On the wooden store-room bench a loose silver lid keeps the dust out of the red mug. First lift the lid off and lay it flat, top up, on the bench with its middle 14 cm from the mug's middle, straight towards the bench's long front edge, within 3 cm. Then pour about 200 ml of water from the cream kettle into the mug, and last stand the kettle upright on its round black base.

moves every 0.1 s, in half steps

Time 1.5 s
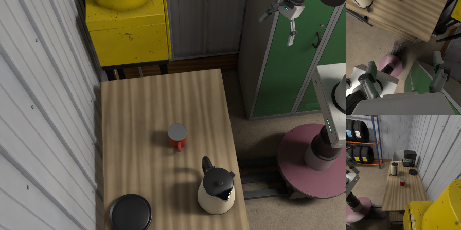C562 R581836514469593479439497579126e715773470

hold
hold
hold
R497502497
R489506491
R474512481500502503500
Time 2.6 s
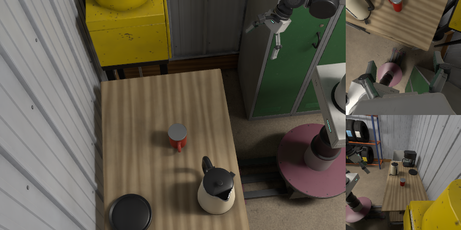C562 R565844502461590481444493582126e711771479

R387548417494512526500
R387546417490514528500
R387546420487514528500
R386546418484512528500
R387546417483512530500
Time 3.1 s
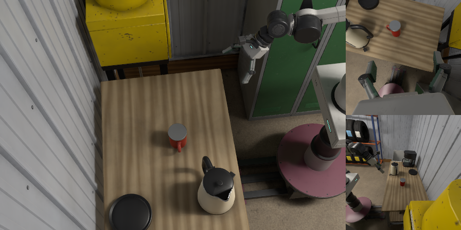C562 R542853486444580480453489588126e695767487

R387546417481510529500
R389546418478510526500
R389546418477508525500
R392546421476506522500
R403542430480504517500
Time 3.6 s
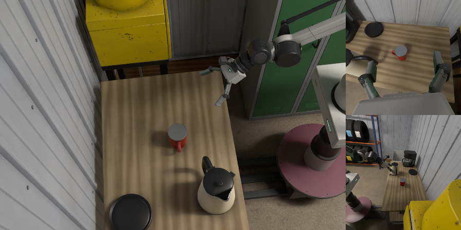C562 R514865465426562473462495593126e669766488

R416536438484502513500
R437526453490502510500
R456518469
R477508484497500503500
hold
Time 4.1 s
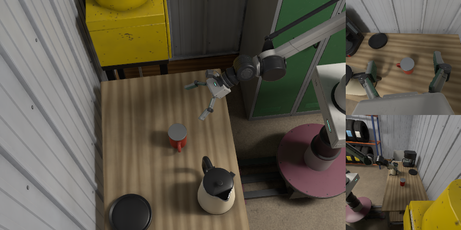C562 R501870456422555470464500593126e652769485

hold
hold
hold
R500502500
R500508500e500508500
R500520500e500518500
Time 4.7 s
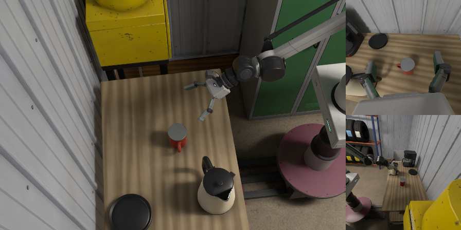C562 R500871455422555470464500593126e651770485

R500534500e500534500
R500546500e500544500
R500558500e493552499
R500560500e493552499
R500556500e496550499
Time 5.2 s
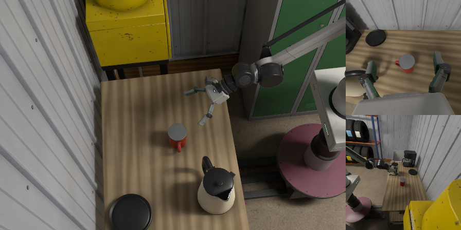C562 R500882455422554470464500593126e650779485

R500548500e500548500
R500546500e502548501
R500548500e502548501
R500548500e500548500
R500548500e500548500
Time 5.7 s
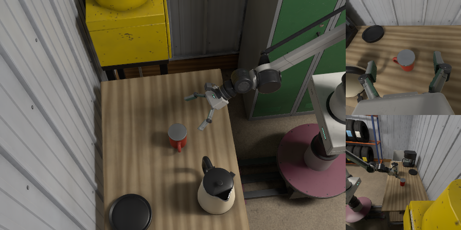C562 R500894455422555470464500593126e650790485

R500546500e502548501
R500546500e502548501
R500548500e502548501
R500548500e500548500
R500544500e503548500
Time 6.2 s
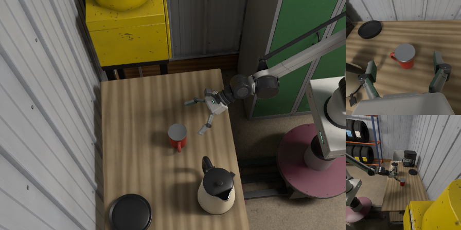C562 R500905455422555470464500593126e650801485

R500534500e510546500
R500520500
hold
hold
hold
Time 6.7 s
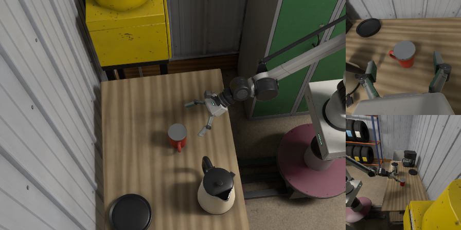C562 R500908455422555470464500593126e651807485

hold
hold
R488510495500500500494
R472520490500500500482
R448534481
R434542476500500500488
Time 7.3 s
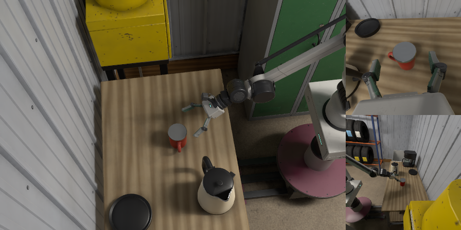C562 R496911453422554470464500593108e646808484

R435544478
R447540482
R462532487
R472526487
R484516492
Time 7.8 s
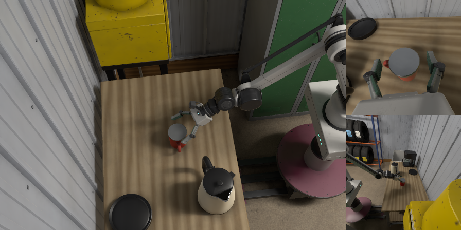C562 R484919449422554470464500593106e631814482

hold
hold
hold
R500500500500500500460
R500500500500500500460
R500500500500500500460
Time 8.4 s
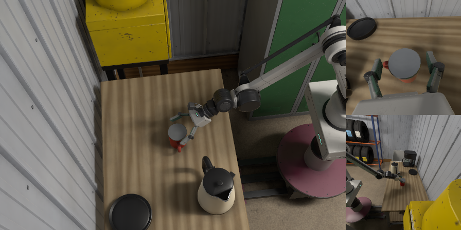C562 R484920449422554470464500593100e630814481

R500500500500500500463
hold
hold
hold
hold
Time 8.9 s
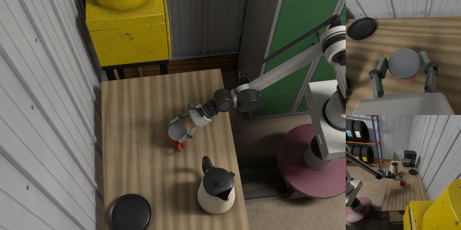C562 R484920449422554470464500593079e630814481

R500494500
R500482500
R512472502
R533468504
R555474506
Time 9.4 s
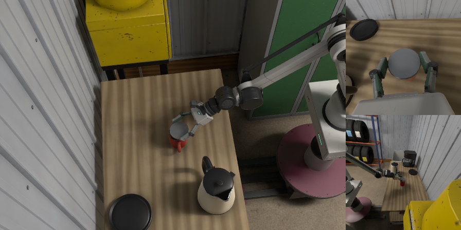C562 R487915449422555470464500593079e634812482

R565484507
R562494507
R550498505
R532500503
R514502502
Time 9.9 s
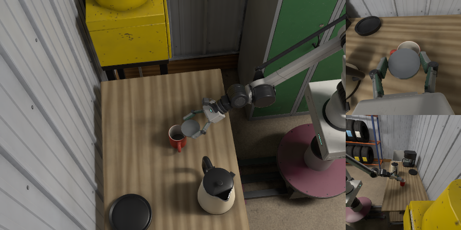C562 R498914450422554470464500593079e645809483

hold
hold
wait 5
R512500502
R529502503
R555506506
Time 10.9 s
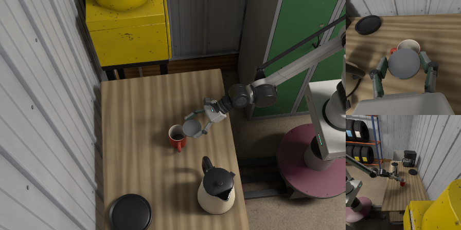C562 R500914451422554470464500593079e646808484

R572514508
R579534508
R572558508
R550582505
R530596504500500497500
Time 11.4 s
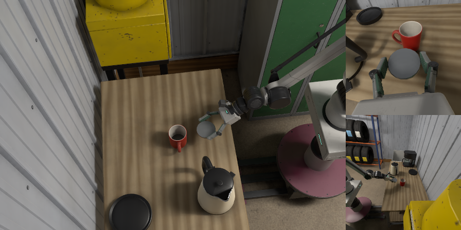C562 R516923452421554470464500593079e650807484

R516594503
R512584502
R507562501
R503544500
R500530500
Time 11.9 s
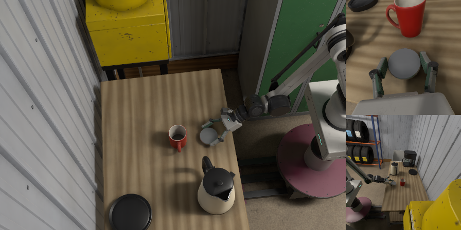C562 R518940453422554470464500593079e634813482

R500524500
R500516500
hold
hold
hold
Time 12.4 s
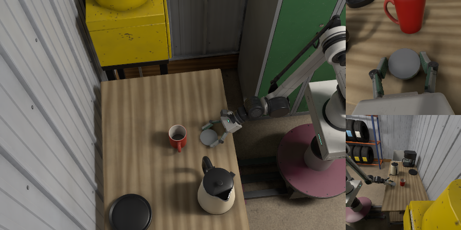C562 R518944453422555470464500593079e630814481

R500500500500500500524
hold
hold
hold
R500498500
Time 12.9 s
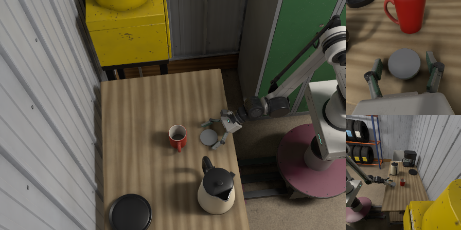C562 R518944453422555470464500593103e630814481

R506486502
R513470506
R524448509
R533436514503500503496
R547442531521496509500
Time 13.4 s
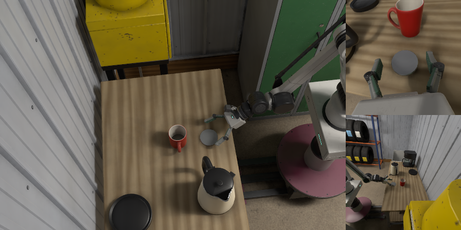C562 R522936454422555470464499593103e641810483

R557456550540490518492
R564464561555486525500
R564466564564486527496
R560464560569484529500
R553462555574482527495
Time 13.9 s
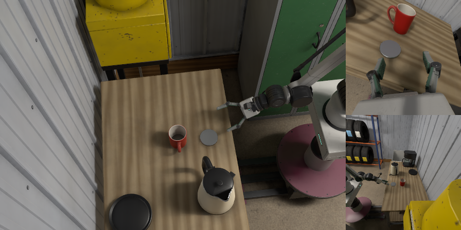C562 R536926468414549485459451577089e661805486

R546460548576480527500
R539458540579480527495
R531458531582478526500
R525456520583476525495
R518456510586474525500
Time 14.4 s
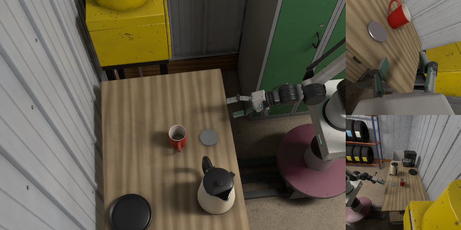C562 R544916476407537497464410523077e675803488

R510456500588474526495
R502458488590474526500
R495460478590472526495
R490462465592472527500
R486466457592472527495
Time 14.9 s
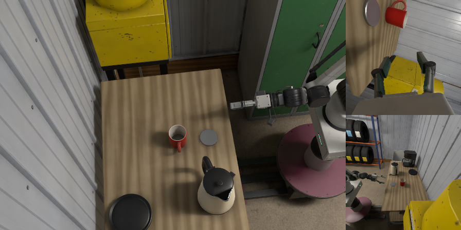C562 R544907471402519496485414451065e676803488

R481470448594472528500
R480474439594472528495
R477478434595472529500
R476484428595472529494
R478490427594474531500
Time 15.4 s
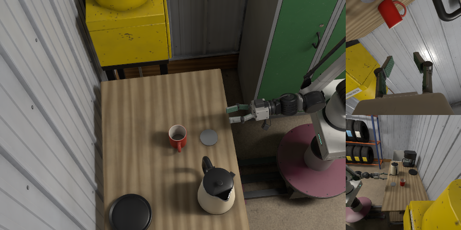C562 R540902459401506484512464408051e665804485

R477494424592474530495
R479502422591476531500
R480506424588476532495
R482512425587476533500
R486518426587478533495
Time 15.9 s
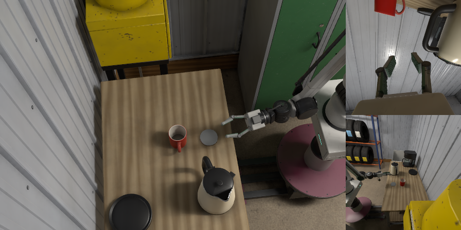C562 R535903440406499466531544415040e653807480

R489522429584478533500
R491526435583478532496
R495530444580478532500
R499534448578480531496
R501536452574480530500
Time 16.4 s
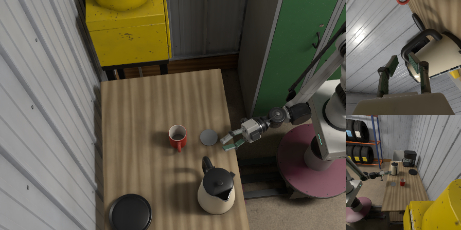C562 R533908428412502452524588459029e643810476

R505538457569482529496
R512542466560482524500
R514542470549484520500
R491532467529490511500
R458520460513496506500
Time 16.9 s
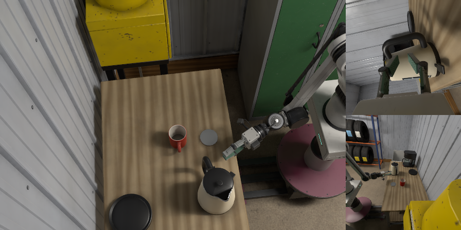C562 R534918418418509444508600504025e636813473

R445512460
R453506466
R473502480
hold
hold
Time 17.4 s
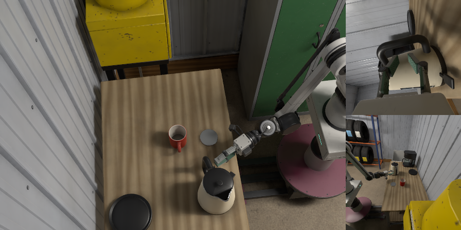C562 R526919413418509444508600504025e631815469

R500500500
hold
R497500500
R488500495
R473500488
R458502478
R447504469
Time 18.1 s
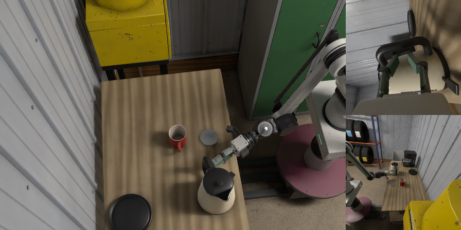C562 R522919411418509444508600504025e630816469

R443506463
R442506460
R441506459
R442506460500500500509
R447506464
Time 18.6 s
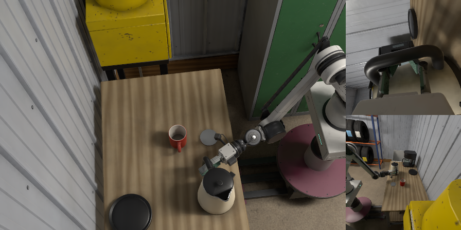C562 R508920402418509444508600504027e623821464

R455506470500500500517
R464504475
R471504481500500500535
R483502489498500499500
R494502495497500497540
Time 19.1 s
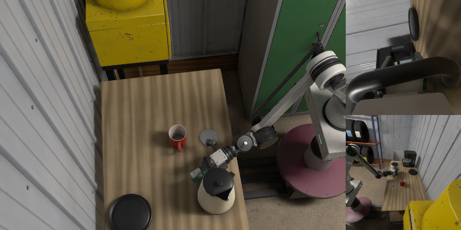C562 R500921397418509444509600504062e619824462

R498500499497500497540
R500498500494500498540
R500498500494500498536
hold
R503504503497500497500
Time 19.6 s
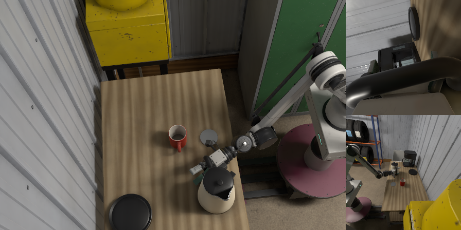C562 R500920396418509444510600501118e619824461

hold
hold
hold
hold
hold
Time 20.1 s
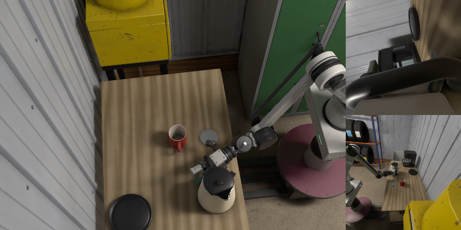C562 R500920396418509444510600501120e619824461

hold
hold
hold
hold
hold
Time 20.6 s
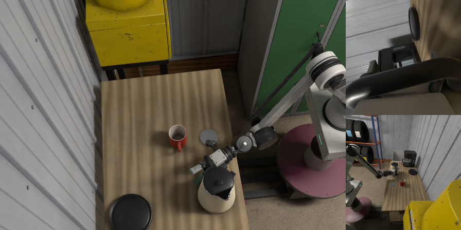C562 R500920396418509444510600501120e619825461

R503494500495498496500
R501484498493498496500
R500472497491500495500
R498460499491500495500
R500450500
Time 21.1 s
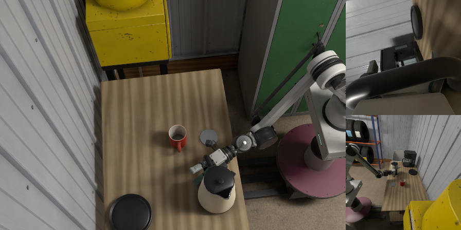C562 R500917396418507444509600498121e620823462

R499444502
R500448503
R500458503
R500474503
hold
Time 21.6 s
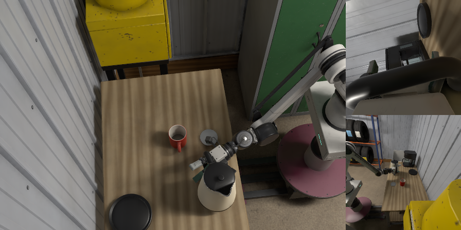C562 R500908396418506443509600497121e627819465

R502494501
hold
hold
hold
R501484514497502495500
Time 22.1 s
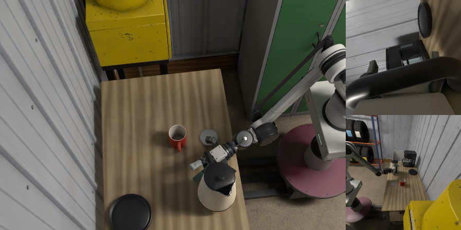C562 R500908396418506443509600497121e627819465

R502472525495506496500
R503452547496512499500
R506438562494516501500
R506424583495522503500
R508418597495528503500
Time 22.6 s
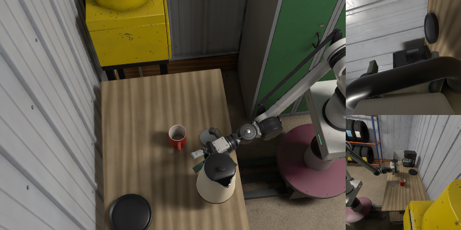C562 R501898406412502452504600496121e635814470

R507420607495530503500
R508426613496532502500
R510436623498534499500
R511448631501536496500
R516468638500540490500
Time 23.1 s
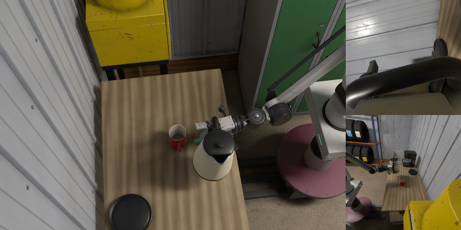C562 R502883431403499475500600498121e652807478

R521482634502540486500
R524502631503540481500
R526516628504538477500
R526526625502538478500
R526528623503538481500
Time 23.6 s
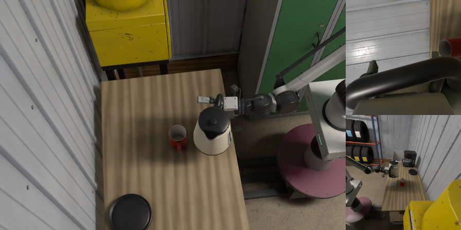C562 R507883458400509503509600503121e663804484

R523526623503540484500
R523526620503540487500
R521530616505540488500
R519536609506538489500
R517544602507536488500
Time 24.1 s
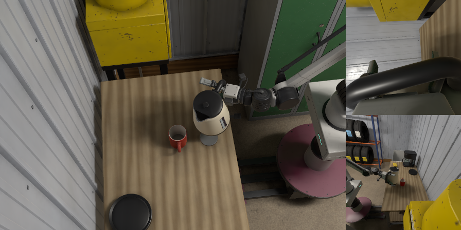C562 R512890485407514533518598508121e661805484

R516548596509534486500
R514544584510532485500
R506534568513528482500
R498512537515520479500
R487490510519510474500
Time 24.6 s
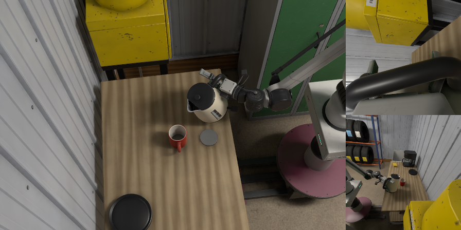C562 R514899505420515558532593519121e650807483

R479476485519504471500
R472472474520502470500
R469474469520502470500
R466478466521500471500
R465482463521500471500
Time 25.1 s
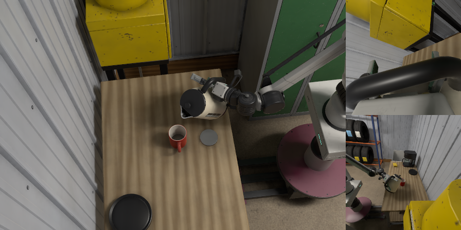C562 R508895501426520564552577537121e648808481

R465486463521500471500
R468488466516500474500
R473492473512500479500
R483492483506500487500
hold
